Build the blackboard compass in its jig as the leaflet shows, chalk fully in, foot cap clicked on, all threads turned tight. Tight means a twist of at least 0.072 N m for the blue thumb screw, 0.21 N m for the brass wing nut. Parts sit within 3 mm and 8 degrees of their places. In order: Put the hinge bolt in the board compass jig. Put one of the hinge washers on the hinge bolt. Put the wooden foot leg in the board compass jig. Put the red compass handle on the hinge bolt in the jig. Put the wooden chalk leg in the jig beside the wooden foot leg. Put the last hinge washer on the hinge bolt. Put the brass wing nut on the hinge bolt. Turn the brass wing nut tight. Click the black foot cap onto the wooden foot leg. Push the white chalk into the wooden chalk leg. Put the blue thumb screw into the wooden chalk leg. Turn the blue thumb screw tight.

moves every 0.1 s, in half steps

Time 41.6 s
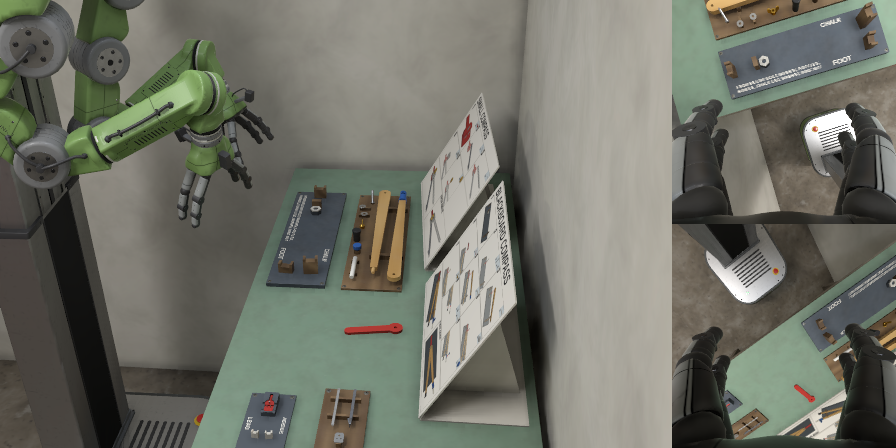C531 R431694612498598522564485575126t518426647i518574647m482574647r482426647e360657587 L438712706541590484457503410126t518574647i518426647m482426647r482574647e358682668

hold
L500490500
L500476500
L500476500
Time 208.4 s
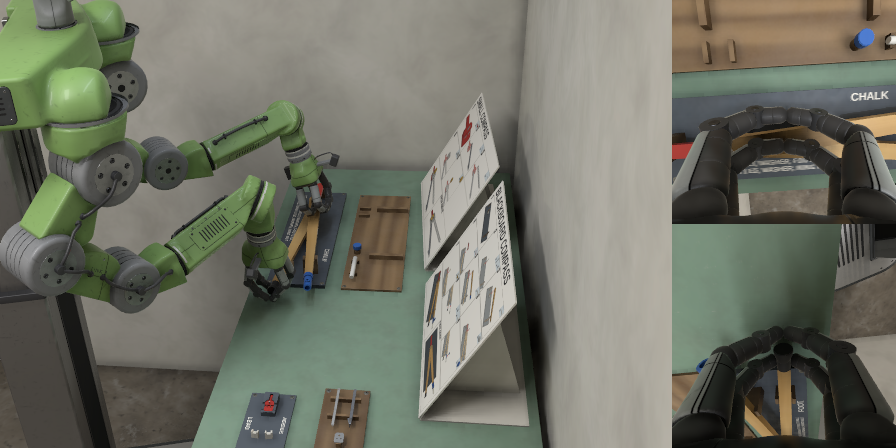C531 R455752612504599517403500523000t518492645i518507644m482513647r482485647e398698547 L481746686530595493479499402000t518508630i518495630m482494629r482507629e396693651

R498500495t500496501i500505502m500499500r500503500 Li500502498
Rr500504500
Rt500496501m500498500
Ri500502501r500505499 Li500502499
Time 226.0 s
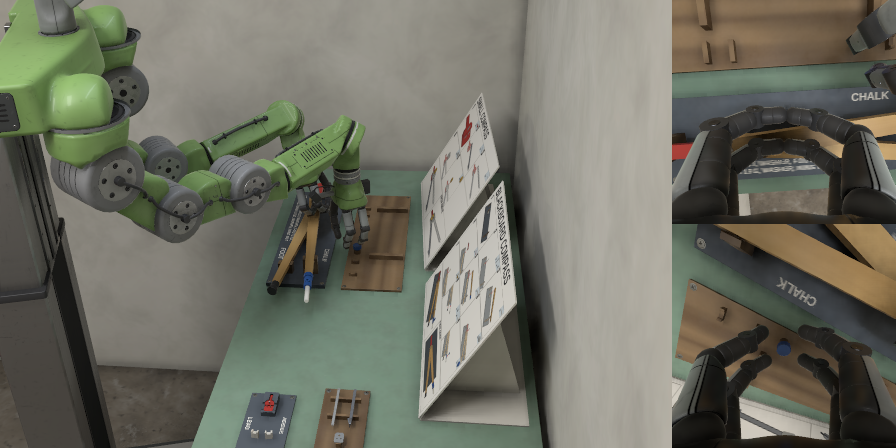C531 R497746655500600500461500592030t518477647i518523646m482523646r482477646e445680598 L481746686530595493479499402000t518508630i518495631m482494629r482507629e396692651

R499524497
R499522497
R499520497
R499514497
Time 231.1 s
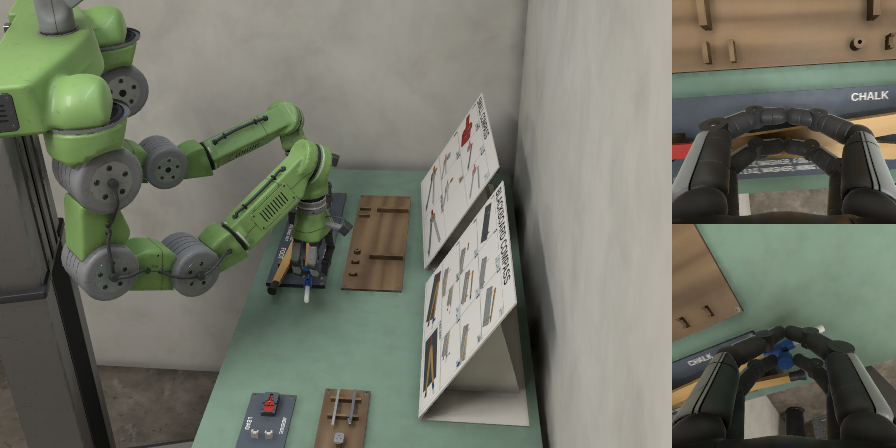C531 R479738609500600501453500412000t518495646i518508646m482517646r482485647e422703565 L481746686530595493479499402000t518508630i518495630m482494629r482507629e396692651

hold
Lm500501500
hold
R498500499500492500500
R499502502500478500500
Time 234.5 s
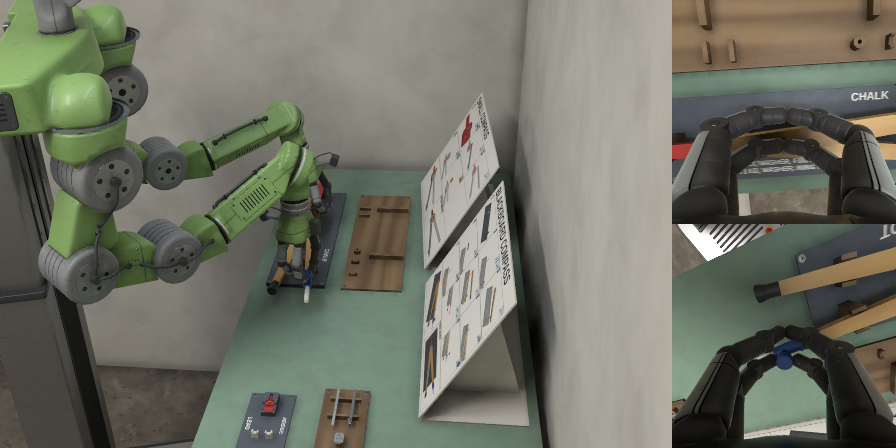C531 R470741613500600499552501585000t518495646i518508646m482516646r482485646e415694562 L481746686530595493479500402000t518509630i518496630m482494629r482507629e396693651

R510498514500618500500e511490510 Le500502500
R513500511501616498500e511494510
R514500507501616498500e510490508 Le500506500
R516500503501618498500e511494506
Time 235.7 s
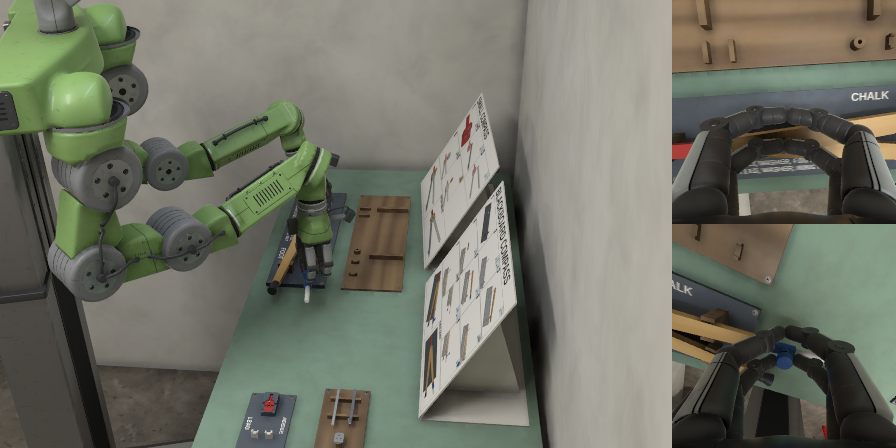C531 R479741612499600500529500404000t518495646i518508646m482516646r482484646e420689564 L481746686530595493479499402000t518509630i518496630m482494629r482507629e396693651

Rt500503499
Le501490503
hold
hold
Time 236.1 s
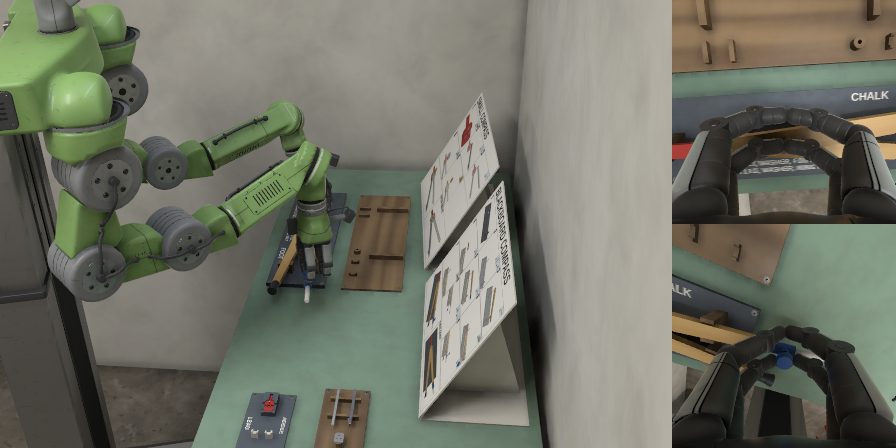C531 R479741612499600500529500404000t518495646i518508646m482516646r482484646e420689564 L481746686530595493479499402000t518509630i518496630m482494629r482507629e396693651

Rt500502499
Rt500497500i500501499m500498499r500503499
Rt500488500i500509500m500502500r500498499
Rt500482501i500515501m500505501r500494500
Rm500506500r500494500
Rr500495501
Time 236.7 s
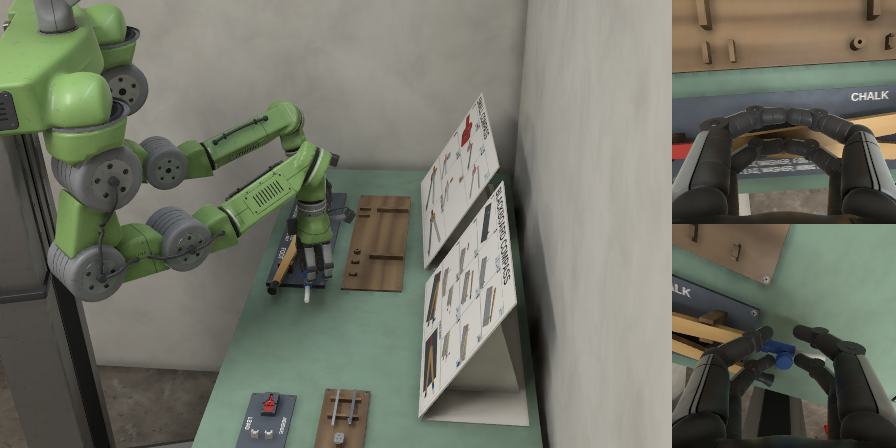C531 R479741612499600500529500404024t518479647i518520647m482520647r482480646e420689564 L481746686530595493479499402000t518509630i518496630m482494629r482507629e396693651

Rt500498500i500503500m500502500
Rr500499500
hold
Rt500501500i500499500
R498498499500494500500
R496498505500454500500
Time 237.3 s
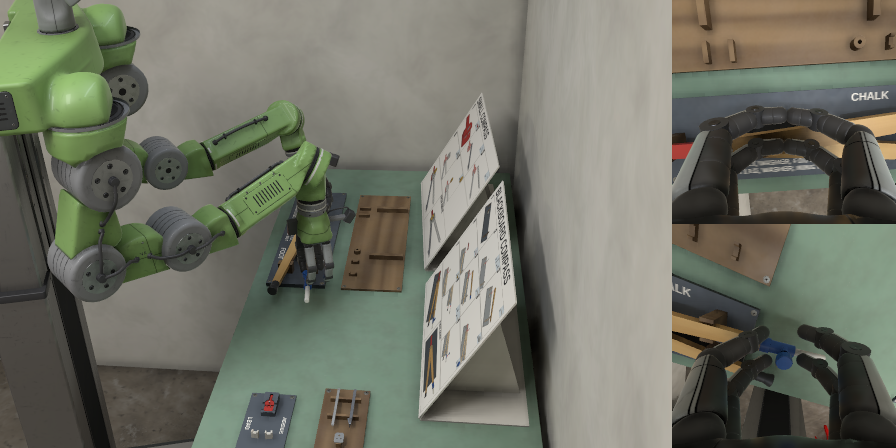C531 R478741612499600500530500405028t518478647i518522647m482522646r482478647e420689564 L481746686530595493479499402000t518509630i518496630m482494629r482507629e396693651

R492498512502410501500 Li500501499
R487498513502388501500e500524506 Le500500500
R484498509500382500500
R483498507500382500500
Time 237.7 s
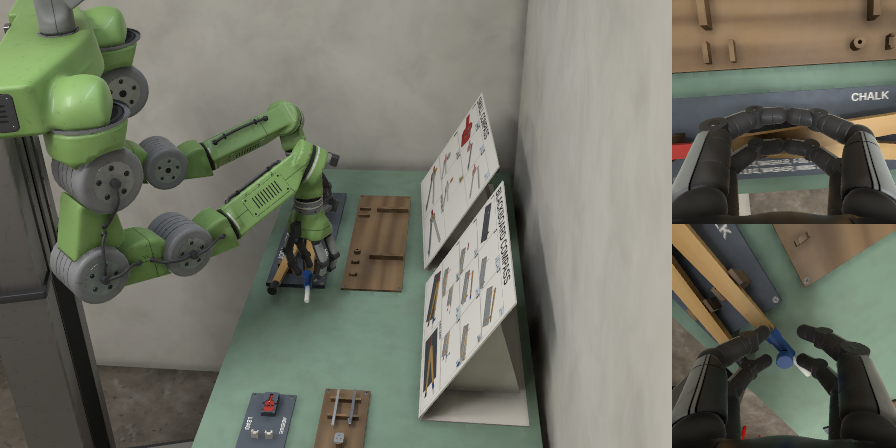C531 R477741614499600500579500439028t518478647i518522647m482522646r482478646e420693565 L481746686530595493479500402000t518508630i518495630m482494629r482507629e396693651

R484498505502382501500 Li500502499
R481500500502384501500
R482500496500384500500
R481500494500382500500
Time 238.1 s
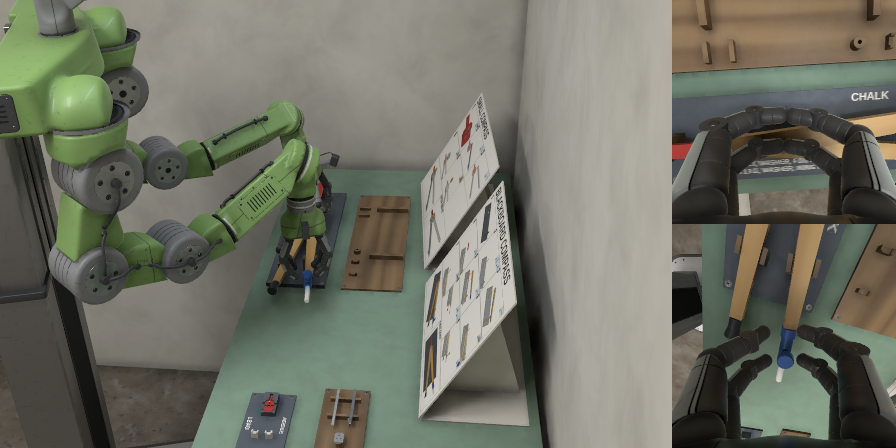C531 R473741615500600500596500528028t518478647i518522647m482522646r482478646e418696565 L481746686530595493479499402000t518508630i518495630m482494629r482507629e396693651

R484498490500382500500
R486498487499382502500
R489500483499382502500e491502490
R493500483500384500500e493496489
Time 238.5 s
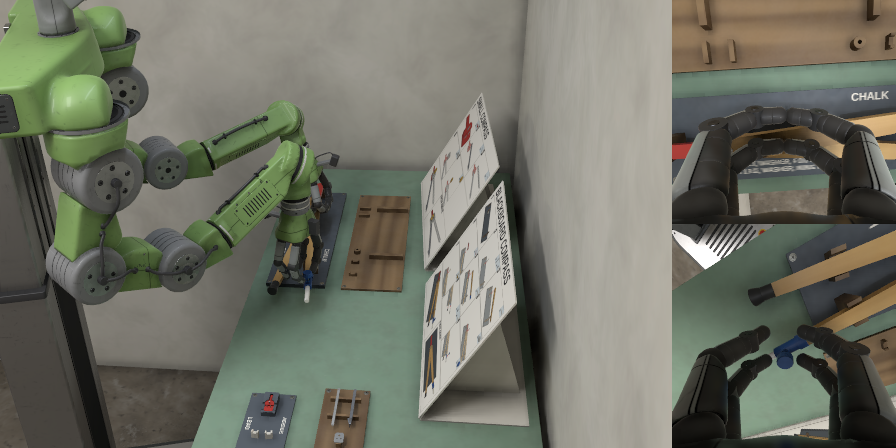C531 R470740613500600500552500585028t518478647i518522647m482522646r482478646e416699563 L481746686530595493479499402000t518508630i518495630m482494629r482507629e396692651

R496498482502384501500e491494489 Le500500500
R500500481500382500500e495496490 Le500506500
R504498482500382500500e500500494 Li500503499
R506500483500382500500e503504497
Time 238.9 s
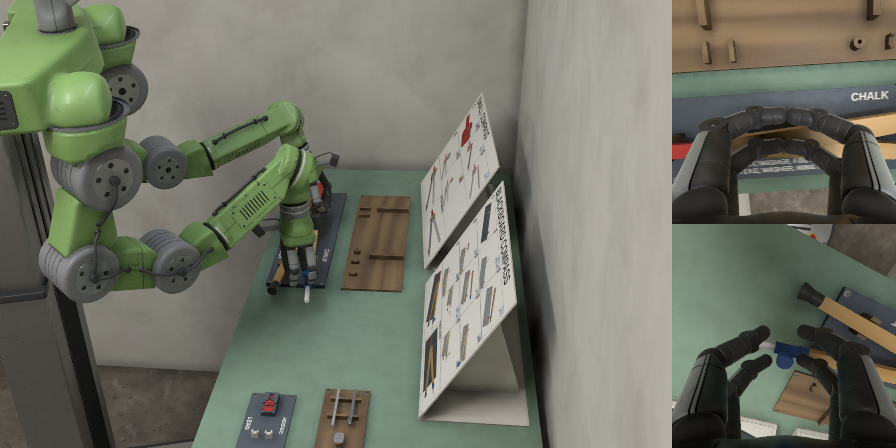C531 R470740609500600500463500593028t518478647i518522647m482522646r482478646e414698561 L481746686530595493479499402000t518508630i518495630m482494629r482507629e396693651

R510498484500382500500e505502498
R513498487500382500500e506496500
R514498490500382500500e510494501
R515500494500382500500e511500504
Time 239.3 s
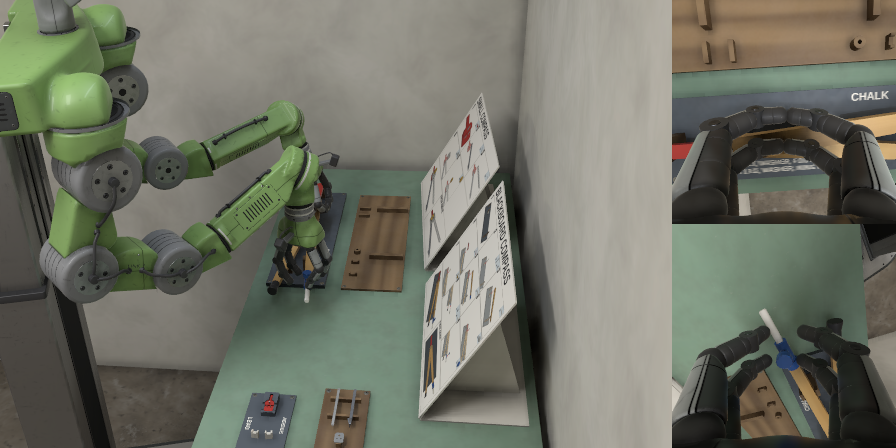C531 R473740607499600500406499534028t518478647i518522647m482522646r482478646e416698560 L481746686530595493479499402000t518509630i518496630m482494629r482507629e396693651

R516500497500380500500e511502506
R516498501501382498500e512500508
R515498505501382498500e514496509
R514498509500382500500e511498510
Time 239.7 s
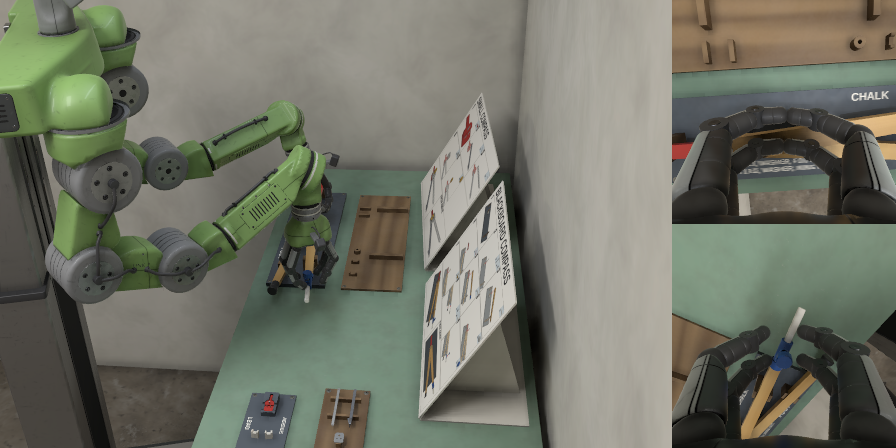C531 R476740607500600500412499453028t518478647i518522647m482522646r482478646e418698562 L481746686530595493479500402000t518509630i518496630m482494629r482507629e396693651

R511498512500382500500
R508498513502382501500
R506498515502382501500
R503498516503382499500
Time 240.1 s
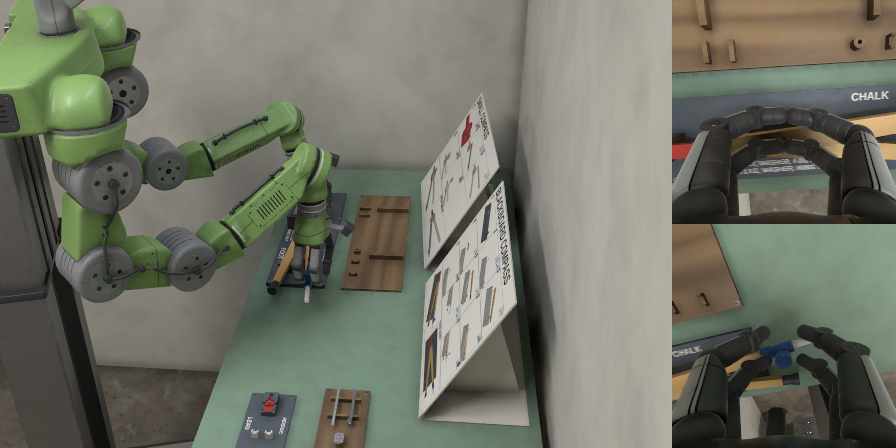C531 R479740610499600500476499403028t518478647i518522647m482522646r482478646e421700565 L481746686530595493479500402000t518509630i518496630m482494629r482507629e396693651

R498500518501392498500
R496500511500430500500
R497498503500472500500
R498498499 Li500502499
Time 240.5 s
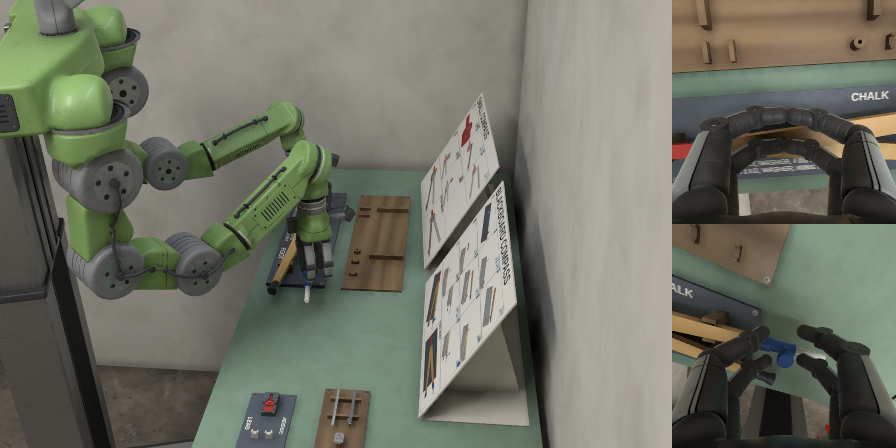C531 R478740613500600500528500404028t518478647i518522647m482522646r482478646e423704567 L481746686530595493479499402000t518509630i518496630m482494629r482507629e396693651

hold
Rt500503500i500497500m500497500r500503500
Rt500505500i500495500m500495500r500505500
Rt500505500i500494500
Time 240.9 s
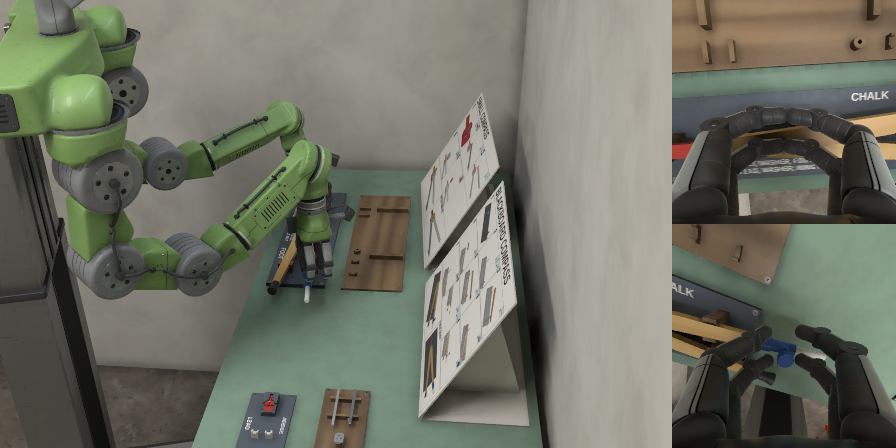C531 R478740613500600500528500404021t518482647i518519647m482519647r482481647e423704567 L481746686530595493479499402000t518509630i518496630m482494629r482507629e396693651

Rt500505500i500494500m500495500r500505500
Rt500504500m500495500r500505500
Rt500503499i500496499m500496499r500504499
Rt500507496i500488495m500487495r500511495
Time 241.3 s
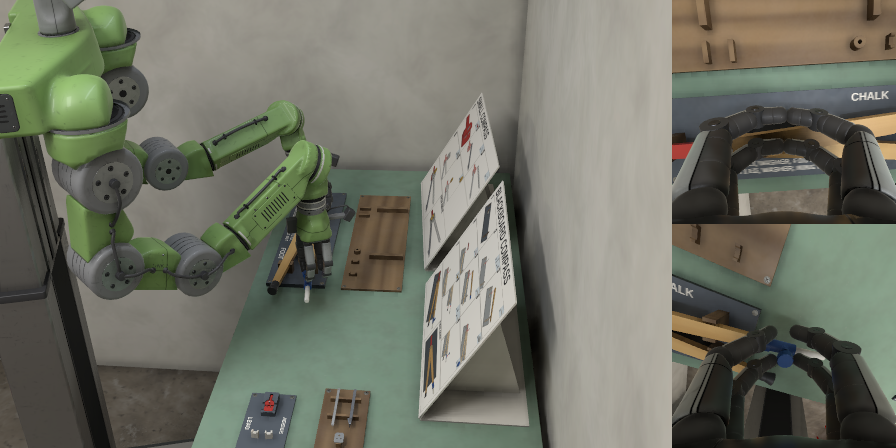C531 R478740613500600500528500404012t518486647i518514647m482517647r482484647e423704567 L481746686530595493479499402000t518509630i518496630m482494629r482507629e396693651

Rt500512494i500482491m500480491r500519491
Rt500509496i500486493m500482492r500516493
Rm500482492r500516493
R499498497500508500500t500498501i500502501m500491497r500507497
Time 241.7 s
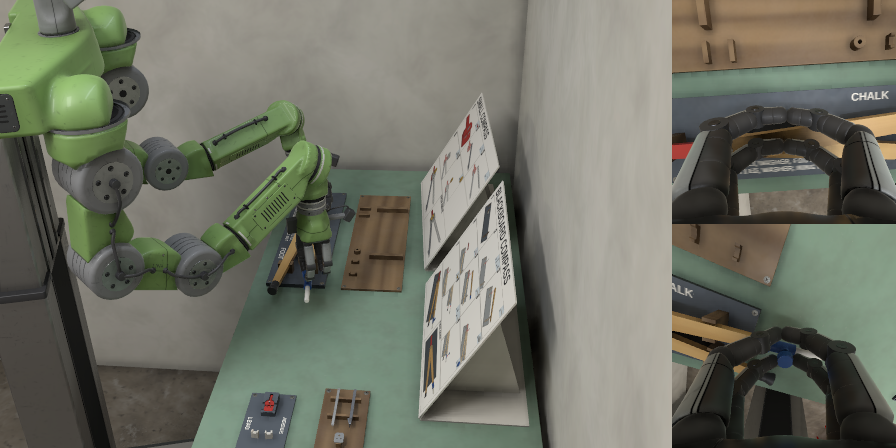C531 R478740612500600500528500404000t518492643i518504642m482516646r482486646e423705567 L481746686530595493479499402000t518509630i518496630m482494629r482507629e396693651

R501498490500546500500t500494502i500507503m500497499r500501499
R501498484500588500500t500495502
R498498480500612500500t500498501i500503501m500494498r500505498
R494500479501618498500t500506498i500492497m500486495r500514495
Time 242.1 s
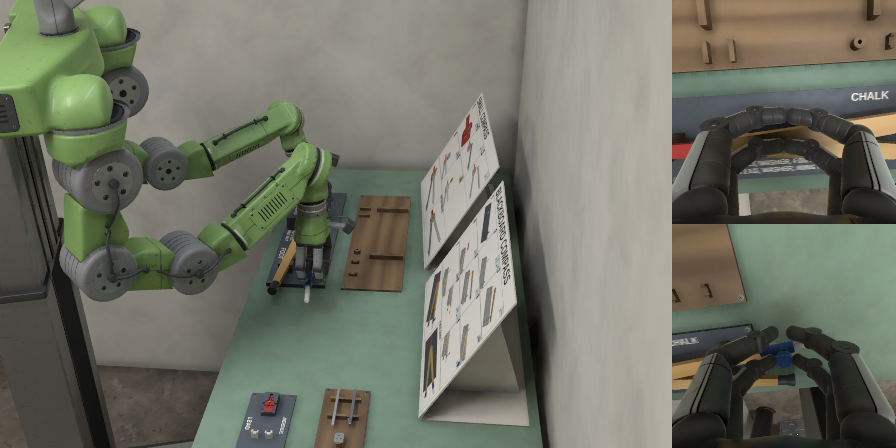C531 R479740610500600500467500406006t518488645i518510645m482516646r482484646e422702565 L481746686530595493479499402000t518509630i518496630m482494629r482507629e396693651

R491500482501618498500t500513494i500482491m500477489r500523490
R488498485500618500500t500513494i500483491m500477489r500524489
R486498487500618500500t500506497i500492496m500482492r500519492
R482498490500616500500t500498501i500502501m500492497r500509497
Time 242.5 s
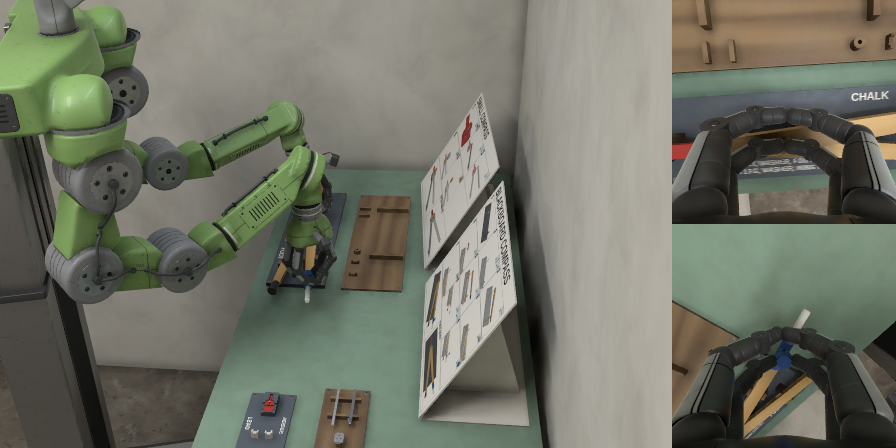C531 R476740607500600500408501461000t518493643i518504642m482514646r482485646e418698561 L481746686530595493479499402000t518509630i518496630m482494629r482507629e396693651

R481498494500616500500t500493502i500509503m500498499r500502499
R480500497500618500500
R480500502500618500500t500497501i500504501m500495498r500506498e487488494
R484500505500618500500t500506498i500492497m500487495r500514495
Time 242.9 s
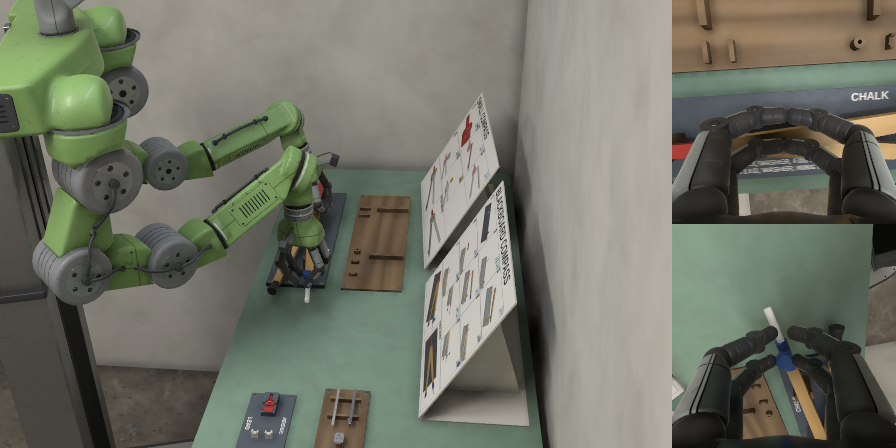C531 R473740607501600500406501533009t518486645i518511645m482516646r482484646e414694559 L481746686530595493479499402000t518509630i518496630m482494629r482507629e396693651

R484500509502616501500t500514494i500481491m500477489r500524490
R486500510500618500500t500518491i500476487m500471484r500529485
R489498513500618500500t500511494i500484491m500473486r500526487
R492498516500618500500t500504498i500494497m500481492r500518493
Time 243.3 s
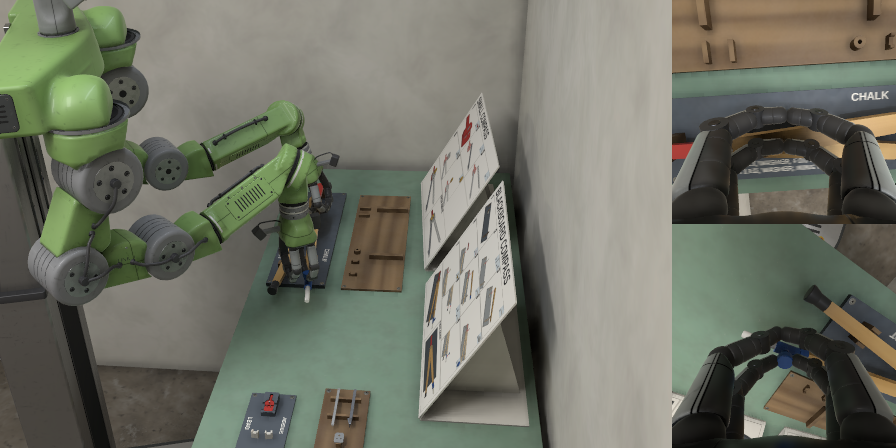C531 R470740610501600499471501596000t518493643i518503642m482515646r482486645e413690559 L481746686530595493479499402000t518509630i518496630m482494629r482507629e396693651

R497498516501618498500t500497501i500504501m500491497r500508497
R500498517503618499500t500492502i500510503m500497499r500501499
R505500516503618499500t500493502i500509503m500497499r500501499
R508500513502618501500t500498501i500503502m500493498r500506498 Li500501499
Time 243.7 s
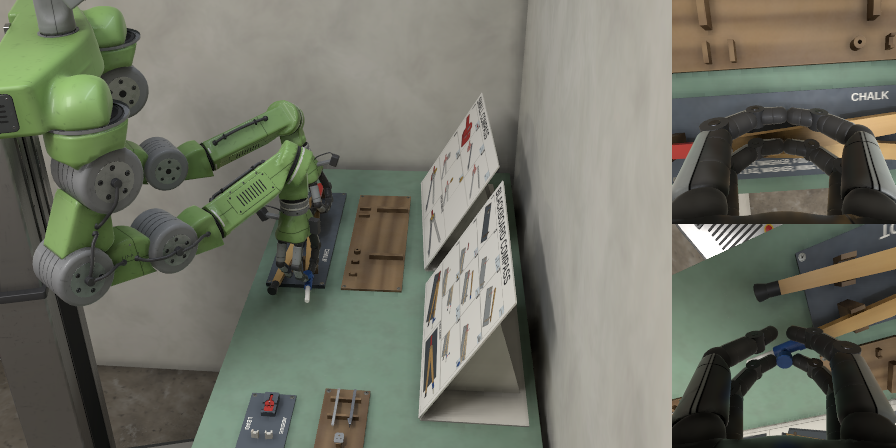C531 R471740613501600499551500586010t518486645i518511644m482516646r482484646e414688561 L481746686530595493479500402000t518509630i518496630m482494629r482507629e396693651

R511498512500618500500t500509497i500489496m500483493r500517494
R512500508500618500500t500517492i500477488m500472486r500527487
R515500505501618498500t500517491i500477486m500470484r500529485
R516498501501618498500t500509495i500487492m500475487r500524488 Li500502499
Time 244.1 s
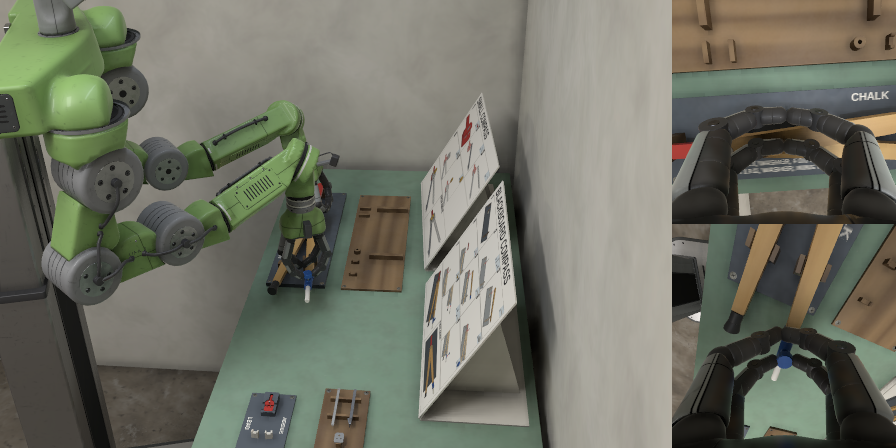C531 R474741615500600499598500519000t518493642i518503641m482515645r482486645e417686564 L481746686530595493479499402000t518508630i518495630m482494629r482507629e396693651

R518498498501620498500t500501500i500497499m500484494r500515494
R516498495501620498500t500494502i500507503m500494498r500505498
R516498491501618498500t500492503i500510504m500498500r500501500
R513500487501618498500m500497499
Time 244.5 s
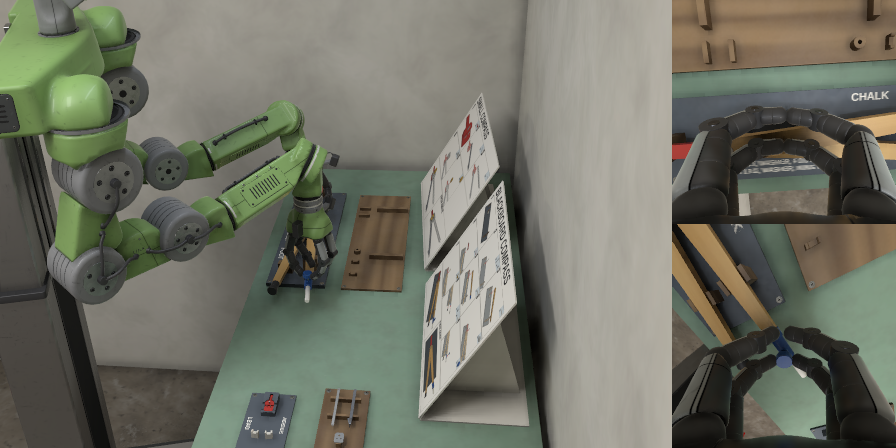C531 R477740615500600499580500439007t518487645i518510644m482516646r482484646e419684565 L481746686530595493479499402000t518508630i518495630m482494629r482507629e396693651

R510500484500618500500t500503498i500496498m500488495r500512495
R508500484500610500500t500514494i500482491m500477489r500523489
R504500489501570498500t500519491i500475486m500471484r500530484
R500498494501528498500t500513494i500481490
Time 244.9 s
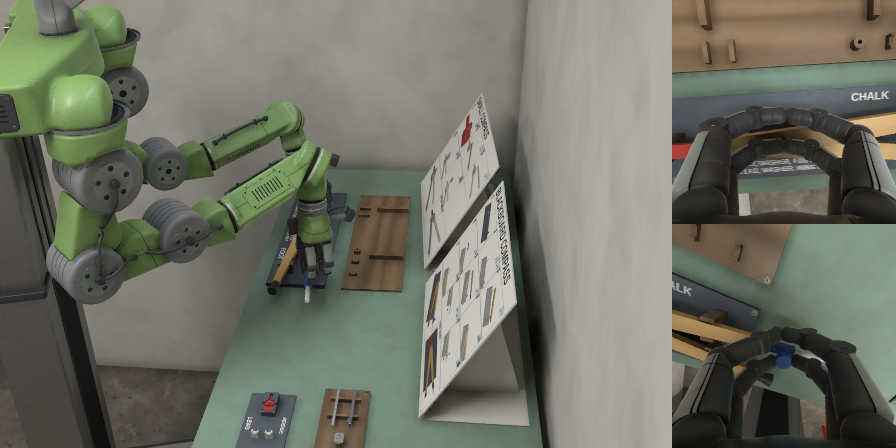C531 R479741612499600500530500405000t518493642i518504641m482514645r482485645e420684564 L481746686530595493479499402000t518508630i518495630m482494629r482507629e396693651

R499498497t500505498i500491496m500480491r500521491
R500498500500500500500t500498501i500501501m500490496r500512496
Rt500492503i500510504m500499500r500502500 Li500503499
Ri500510504
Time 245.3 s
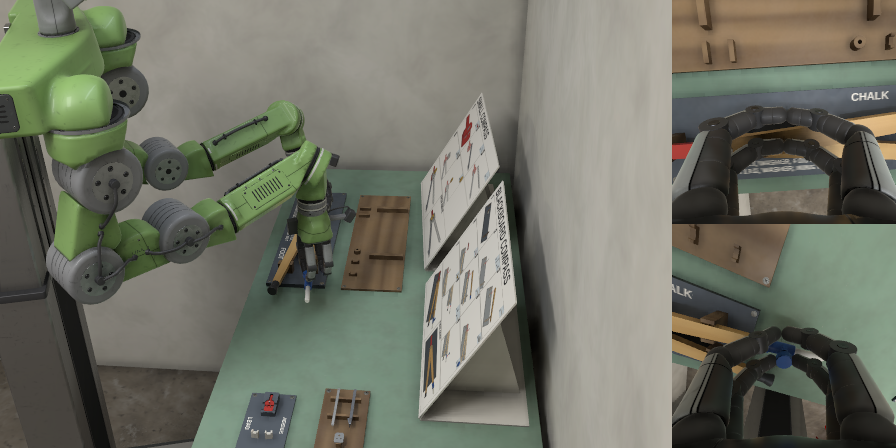C531 R479740612500600500528500404004t518488644i518508643m482515646r482484646e420684564 L481746686530595493479499402000t518508630i518495630m482494629r482507629e396693651

Rt500498501i500504502m500493498r500507498
R499500497t500509496i500488494m500482492r500519492
Rt500516492i500478488m500474487r500527487
Rt500511495i500484492m500479490r500522490
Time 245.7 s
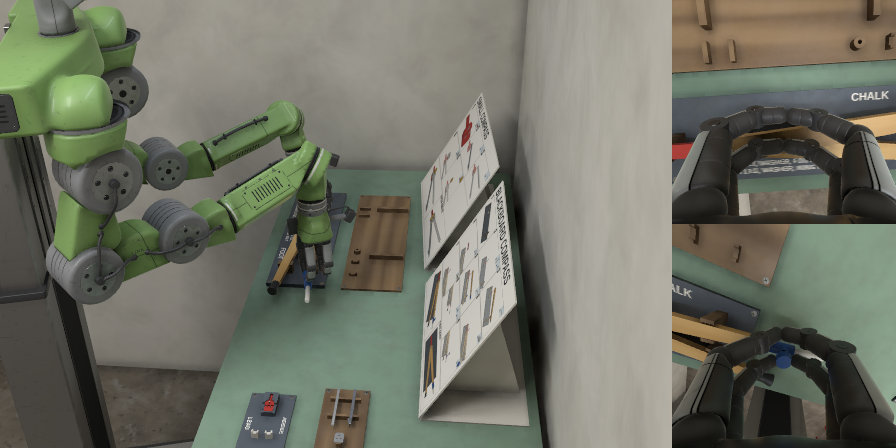C531 R479741612500600500528500404000t518493642i518504641m482514645r482485646e419684564 L481746686530595493479499402000t518509630i518496630m482494629r482507629e396693651

Rt500496501i500503501m500492497r500509496
Rt500486504i500517505m500505501r500497500
Rt500484504i500520506m500508502r500494501
Rt500488503m500509501r500493501
Rt500495501i500508502m500506501
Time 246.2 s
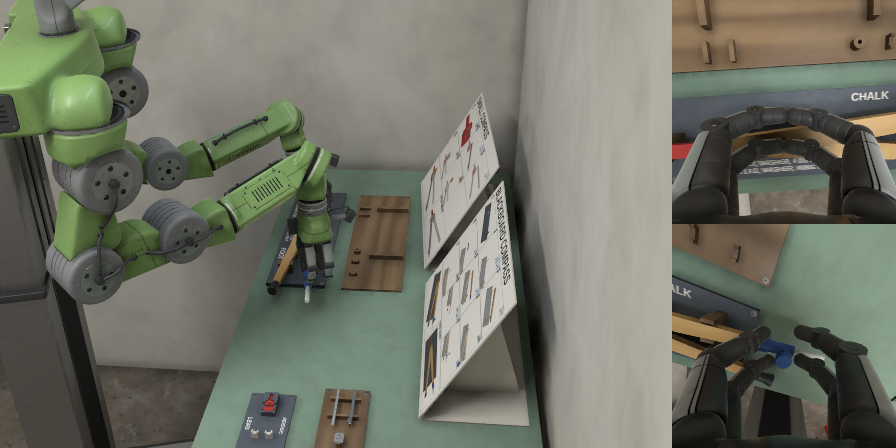C531 R479740612500600500529500404027t518478646i518521647m482520647r482480646e419684564 L481746686530595493479499402000t518509630i518496630m482494629r482507629e396693651

Rt500499500m500502500r500498500
hold
Rt500501500
R498498499500498500500i500499500
R496498505500468500500
R492500510500422500500
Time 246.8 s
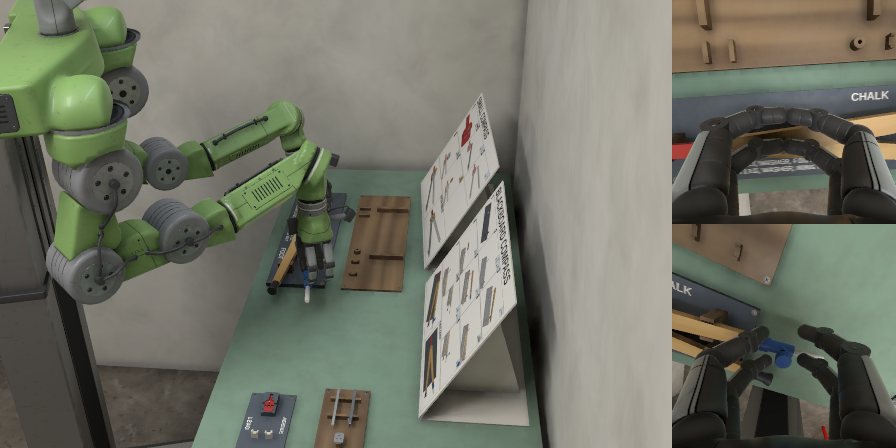C531 R479740612500600500536500407029t518478646i518522647m482523647r482478646e420685564 L481746686530595493479500402000t518509630i518496630m482494629r482507629e396693651

R489500513500392500500
R485500512500382500500
R482498509500382500500
R482500504500382500500 Li500502499
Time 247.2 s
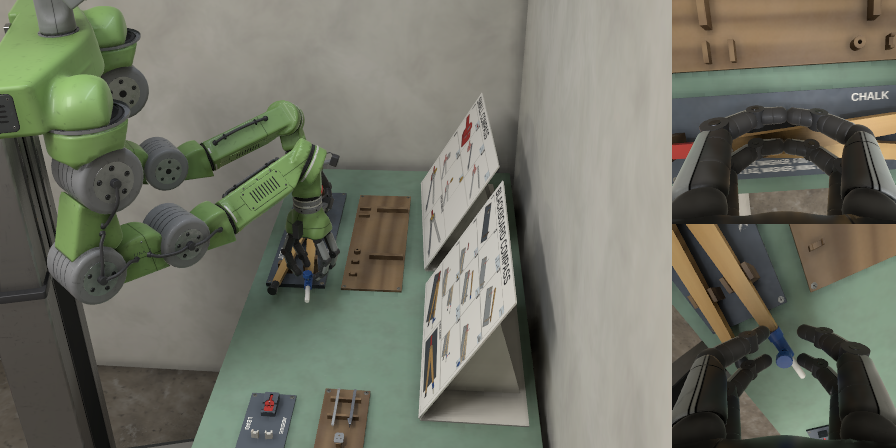C531 R476740615500600499592500461028t518478647i518522647m482523647r482478646e419688565 L481746686530595493479499402000t518509630i518496630m482494629r482507629e396693651

R481500500499382502500
R482500498499382502500
R483498494500382500500
R482500490500384500500
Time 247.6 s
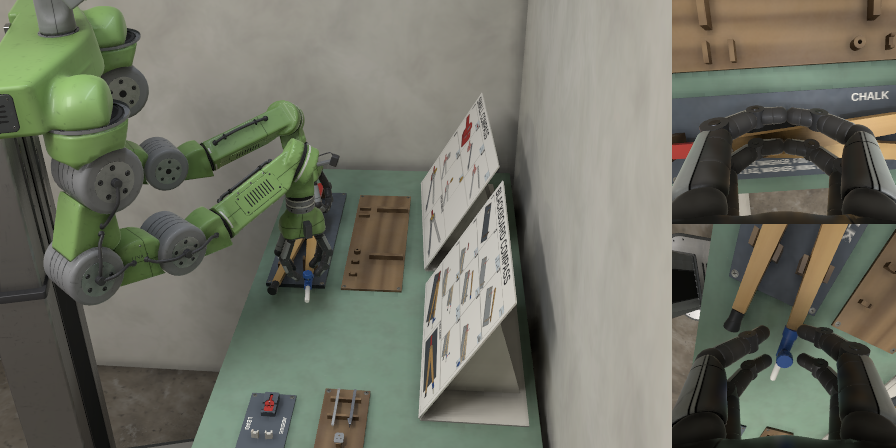C531 R473740615501600499591500542028t518478647i518522647m482523647r482478646e417691564 L481746686530595493479499402000t518509630i518496630m482494629r482507629e396693651

R484500486500384500500
R488500485499382502500
R493500485497382501500
R495500484498382499500
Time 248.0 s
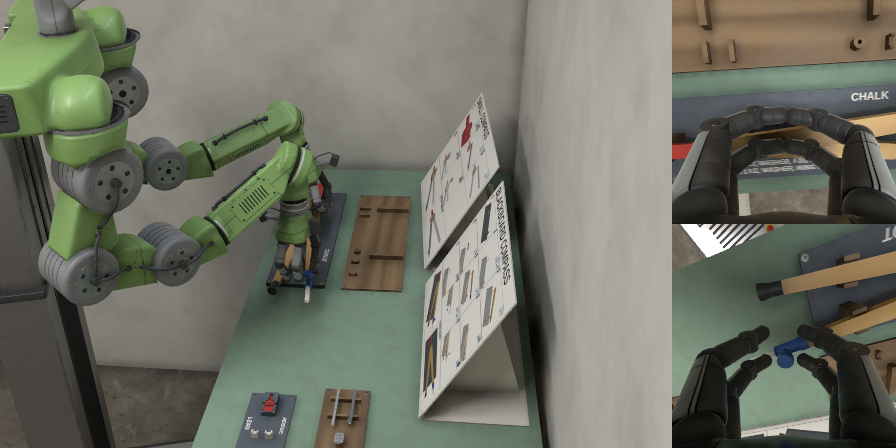C531 R470740613501600500540500592028t518478647i518522647m482523647r482478646e415696562 L481746686530595493479499402000t518509630i518496630m482494629r482507629e396693651

R498500480500382500500
R501498479499382502500
R506498481499382502500
R509498486500382500500e503504497
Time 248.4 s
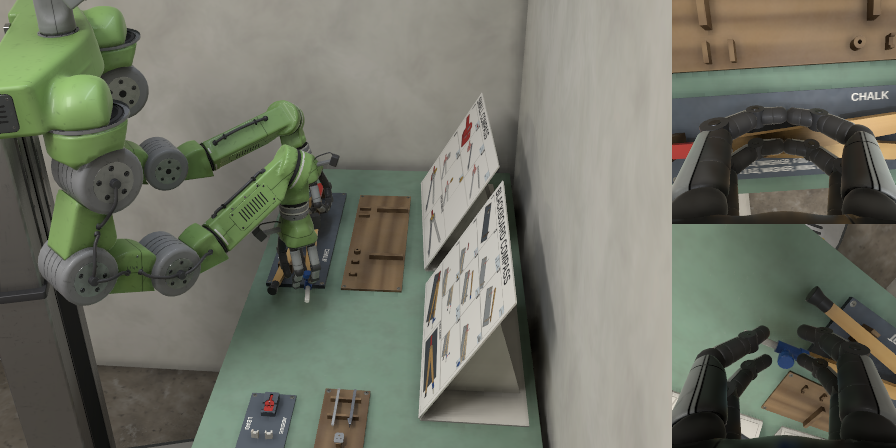C531 R471740608501600500449500586028t518478647i518522647m482523647r482478646e414700560 L481746686530595493479499402000t518509630i518496630m482494629r482507629e396693651

R513500487498382499500e507500498
R512500489498382499500e508498501
R515500493500382500500e511502504
R516498497500382500500e511498504
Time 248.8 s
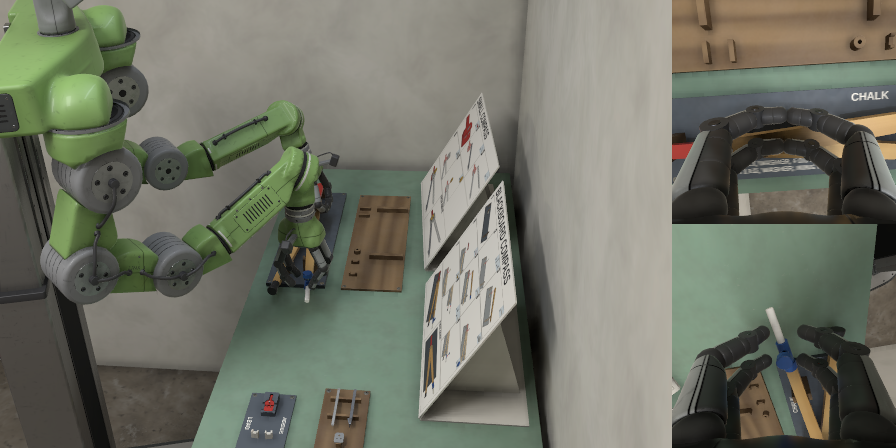C531 R474740607500600500402500520028t518478647i518522647m482523647r482478646e416700560 L481746686530595493479500402000t518509630i518496630m482494629r482507629e396693651

R516500501500382500500e513498506
R515498505500382500500e514496509
R514498507500382500500e512498508
R511498510501382498500
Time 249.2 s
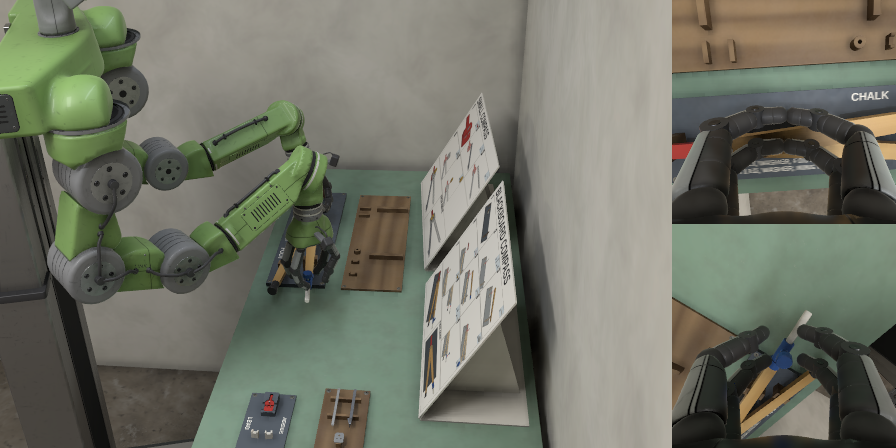C531 R477740607499600500420500440028t518478647i518522647m482523647r482478646e419699562 L481746686530595493479500402000t518509630i518496630m482494629r482507629e396693651

R508500513501382498500e514506513
R507498515500382500500
R503498516500382500500
R499498516500384500500
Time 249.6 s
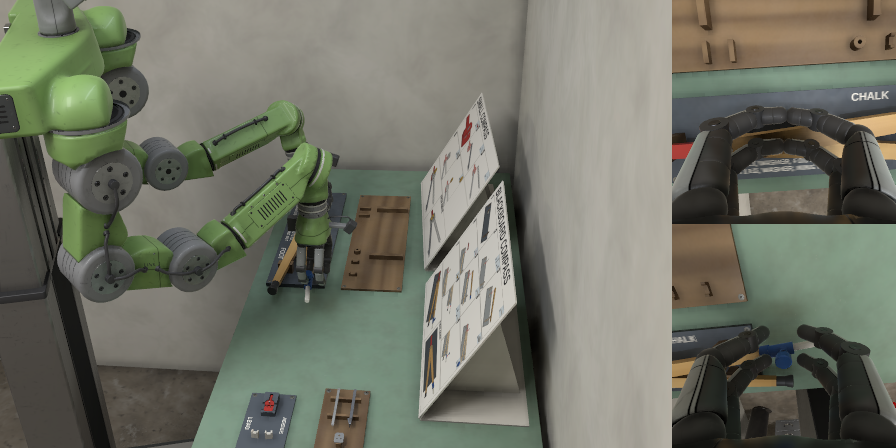C531 R479740611499600500491500400028t518478647i518522647m482523647r482478646e422701565 L481746686530595493479500402000t518509630i518496630m482494629r482507629e396693651

R495498513500418500500
R497498508500462500500
hold
hold
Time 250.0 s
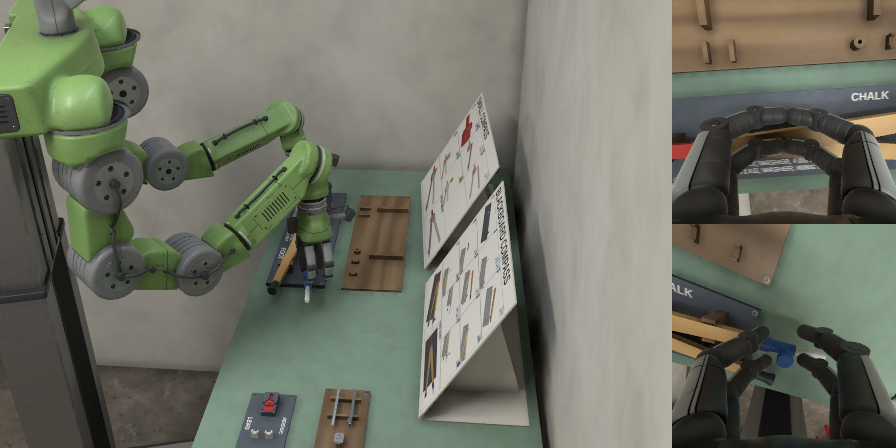C531 R479740613499600499528500404028t518478647i518522647m482523647r482478646e423704567 L481746686530595493479499402000t518509630i518496630m482494629r482507629e396693651

hold
hold
Rt500504500i500495500m500496500r500503500 Li500501499
Rt500505500i500494500m500495500r500505500
Rt500505500i500494500m500495500
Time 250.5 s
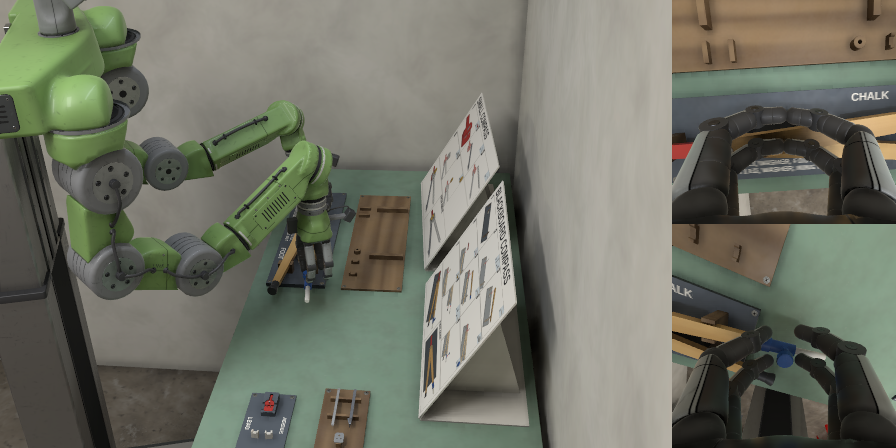C531 R479740612499600499528500404021t518482646i518518647m482519647r482480646e423704567 L481746686530595493479499402000t518508630i518495630m482494629r482507629e396693651

Rt500505500i500494500m500495500r500505500
Rt500504500m500495500r500505500
Rt500501500i500498499m500498499r500501500
Rt500505498i500491496m500491496r500508497 Li500502499
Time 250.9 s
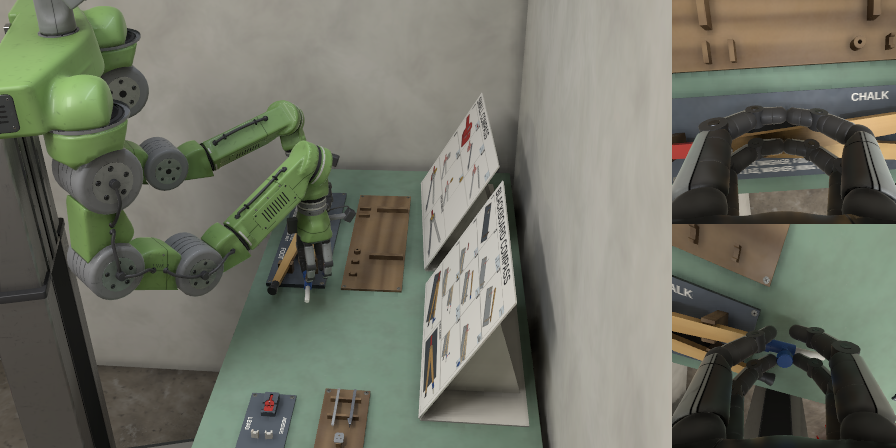C531 R479740612499600499528500404012t518485646i518513647m482517647r482484647e423704567 L481746686530595493479500402000t518508630i518495630m482494629r482507629e396693651

Rt500509495i500484492m500483492r500515493
Rt500512494i500482491m500480491r500519491
Ri500487494m500480491
R499498496503514499500t500502499i500497499m500486495r500512495
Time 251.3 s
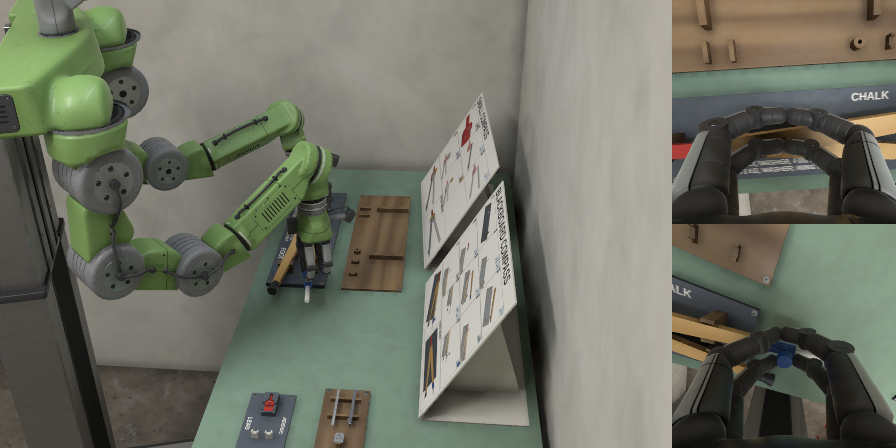C531 R479741612499600499527500404000t518492643i518503642m482515646r482485645e423705567 L481746686530595493479499402000t518508630i518495630m482494629r482507629e396693651

R502498488503554499500t500495502i500507503m500497499r500502499
R502498482500594500500t500494502
R498498480499614502500t500496502m500496499r500504499
R494500481500618500500t500506498i500493497m500486495r500514495
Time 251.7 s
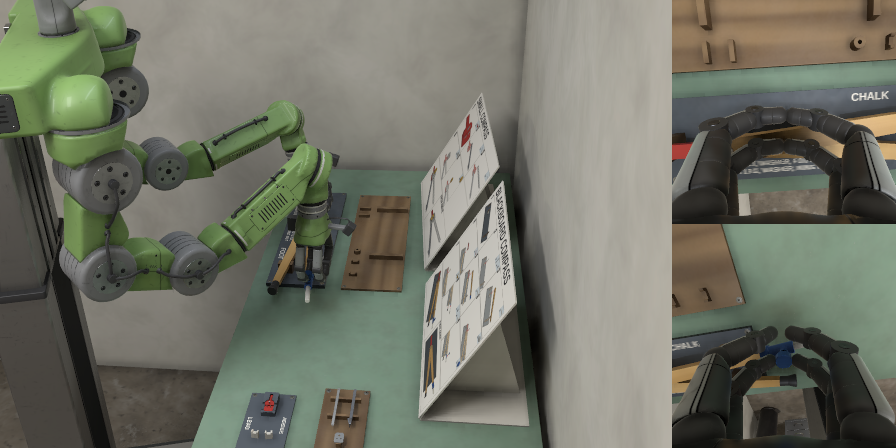C531 R479740609499600501463500407007t518486645i518509644m482515646r482483646e422702564 L481746686530595493479499402000t518508630i518495630m482494629r482507629e396693651

R491500482500618500500t500514494i500481490m500476489r500524489e479472480 Li500503499
R488500485500618500500t500517492i500477487m500472485r500529486 Le500502500
R486498487500618500500t500511494i500484491m500474487r500526487
R482500490500618500500t500503498i500495497m500484493r500516493
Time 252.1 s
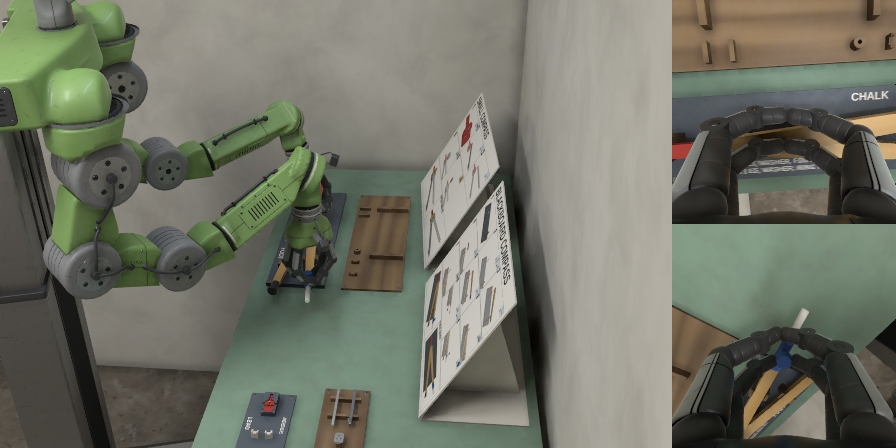C531 R476741607500600501406500465000t518492643i518503642m482514646r482485646e417697561 L481746686530595493479499402000t518509630i518496630m482494629r482507629e396693651

R483498494500616500500t500496501i500505502m500494498r500506498
R482498498500618500500t500493502i500509503m500498499r500502499e487492494
R482500502500618500500i500508503m500497499
R482500504500618500500t500501500i500499500m500490497r500508497e494504498
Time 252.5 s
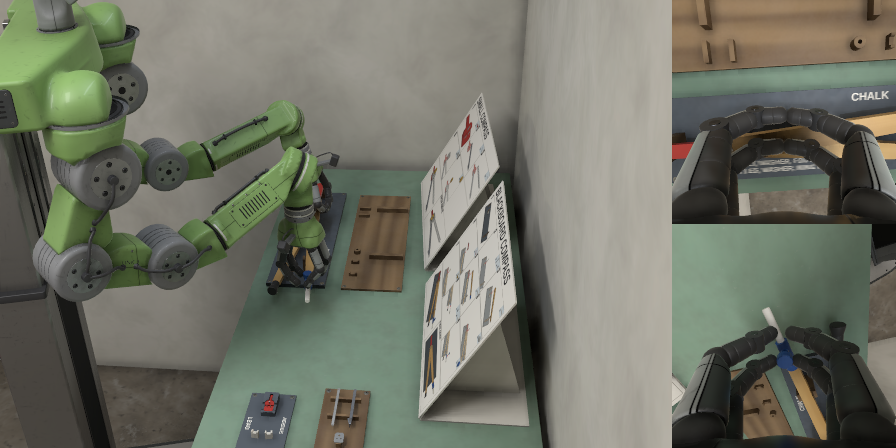C531 R473741607501600501411501547008t518486645i518510644m482517646r482484646e414695559 L481746686530595493479499402000t518509630i518496630m482494629r482507629e396694651

R485500507500618500500t500510495i500486493m500479491r500519492 Lr500498500
R487500513500618500500t500518491i500475486m500469484r500529485e499506504 Le500496500
R491498514502616501500i500480488e504504508
R495498515502618501500t500508496i500489494m500475488r500522489e504498508 Le498500499
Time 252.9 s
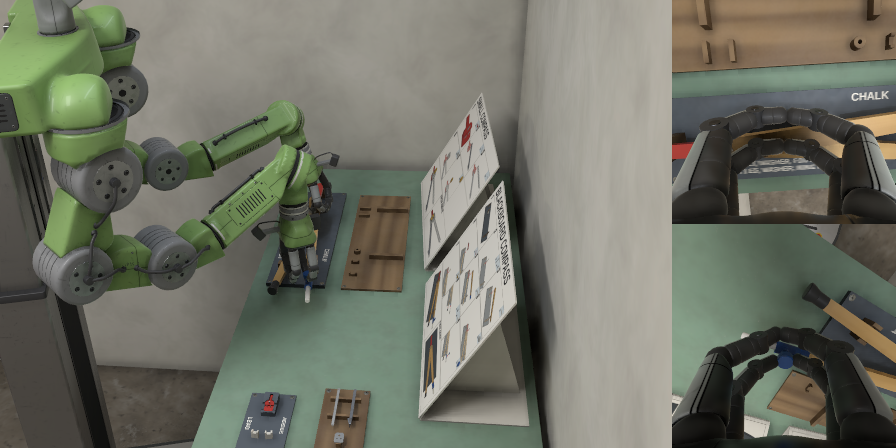C531 R470741610502600500475500597000t518492642i518502641m482516646r482486645e413696560 L481746686530595493479499402000t518509630i518496630m482494629r482507629e396693651

R499498516502618501500t500501500i500498500m500484494r500512495e509496511
R500498517500618500500t500494502i500508503m500494498r500502499e511496512
R506498515500618500500t500493503i500510504m500496499r500501500e513496513
R510500514500618500500t500495502i500507503m500495499r500503500e511490512
